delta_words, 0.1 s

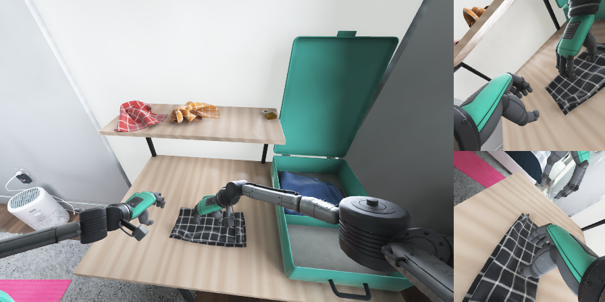R -72 631 347, 0 100 0, -99 0 11, 62, tips 15 9 125, 21 87 126, 4 86 125, -13 86 121, -27 87 109. L -249 546 332, 5 98 20, -31 20 -93, 44, tips 15 -17 124, 21 -77 125, 4 -77 125, -13 -77 122, -28 -79 110. Base. Head 6 37. Camera 675, 0 63 78, 100 0 0

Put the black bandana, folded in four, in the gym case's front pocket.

R down 14 away 2 ccw 1 close 5t500505500i500497500m500497500r500499500l500500500 L right 0 open 1t500500500i500500500m500500500r500500500l500500500 B500500500 E500501
